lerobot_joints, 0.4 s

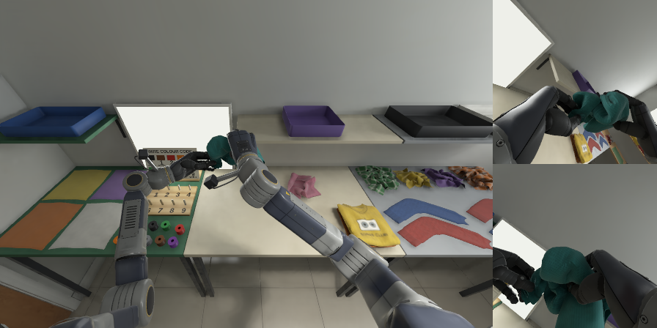R joints 10 50 -58 100 -16 -60 52, 604 46 1237, 74 20 -64, 62 17 77, 9, tips 18 41 122, 20 65 126, 4 65 125, -13 59 122, -28 60 109. L joints 21 34 -8 74 89 -73 18, 588 114 1184, -10 -99 0, -99 10 0, 0, tips 17 -46 121, 22 -61 126, 4 -59 124, -12 -55 122, -28 -57 109. Torso joints 701. Base. Head 0 40. Camera 120 1 1572, 76 0 -64, 0 -100 0
{"right_j1.pos": 10.1, "right_j2.pos": 49.7, "right_j3.pos": -58.4, "right_j4.pos": 100.5, "right_j5.pos": -16.5, "right_j6.pos": -59.7, "right_j7.pos": 51.7, "right_grip.pos": 9, "right_thumb_x.pos": 18.0, "right_thumb_y.pos": 40.8, "right_thumb_z.pos": 121.5, "right_index_x.pos": 20.3, "right_index_y.pos": 64.9, "right_index_z.pos": 125.7, "right_middle_x.pos": 3.9, "right_middle_y.pos": 64.6, "right_middle_z.pos": 125.4, "right_ring_x.pos": -13.0, "right_ring_y.pos": 59.4, "right_ring_z.pos": 122.1, "right_little_x.pos": -27.9, "right_little_y.pos": 59.5, "right_little_z.pos": 109.4, "left_j1.pos": 21.2, "left_j2.pos": 34.0, "left_j3.pos": -7.6, "left_j4.pos": 73.9, "left_j5.pos": 88.9, "left_j6.pos": -73.3, "left_j7.pos": 18.2, "left_grip.pos": 0, "left_thumb_x.pos": 17.1, "left_thumb_y.pos": -46.4, "left_thumb_z.pos": 121.5, "left_index_x.pos": 21.7, "left_index_y.pos": -60.8, "left_index_z.pos": 126.1, "left_middle_x.pos": 4.3, "left_middle_y.pos": -58.9, "left_middle_z.pos": 124.0, "left_ring_x.pos": -12.4, "left_ring_y.pos": -54.5, "left_ring_z.pos": 121.8, "left_little_x.pos": -27.6, "left_little_y.pos": -56.6, "left_little_z.pos": 109.2, "t1.pos": 701.1, "forward.pos": 0.0, "left.pos": 0.0, "turn_left.pos": 0.0, "pan.pos": 0.1, "tilt.pos": 39.9}

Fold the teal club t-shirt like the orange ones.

{"right_j1.pos": 10.1, "right_j2.pos": 49.3, "right_j3.pos": -58.7, "right_j4.pos": 100.3, "right_j5.pos": -17.2, "right_j6.pos": -59.2, "right_j7.pos": 52.1, "right_grip.pos": 0, "right_thumb_x.pos": 19.7, "right_thumb_y.pos": 69.6, "right_thumb_z.pos": 106.2, "right_index_x.pos": 19.9, "right_index_y.pos": 41.5, "right_index_z.pos": 116.6, "right_middle_x.pos": 4.9, "right_middle_y.pos": 53.3, "right_middle_z.pos": 120.9, "right_ring_x.pos": -12.8, "right_ring_y.pos": 57.1, "right_ring_z.pos": 121.3, "right_little_x.pos": -27.8, "right_little_y.pos": 60.1, "right_little_z.pos": 109.4, "left_j1.pos": 21.0, "left_j2.pos": 33.9, "left_j3.pos": -7.4, "left_j4.pos": 73.4, "left_j5.pos": 88.9, "left_j6.pos": -73.4, "left_j7.pos": 17.6, "left_grip.pos": 0, "left_thumb_x.pos": 18.4, "left_thumb_y.pos": -64.4, "left_thumb_z.pos": 112.4, "left_index_x.pos": 19.7, "left_index_y.pos": -43.5, "left_index_z.pos": 119.6, "left_middle_x.pos": 4.5, "left_middle_y.pos": -54.2, "left_middle_z.pos": 122.0, "left_ring_x.pos": -12.5, "left_ring_y.pos": -55.3, "left_ring_z.pos": 121.8, "left_little_x.pos": -27.6, "left_little_y.pos": -56.5, "left_little_z.pos": 109.3, "t1.pos": 742.4, "forward.pos": 0.0, "left.pos": -0.1, "turn_left.pos": 0.0, "pan.pos": 0.1, "tilt.pos": 40.0}
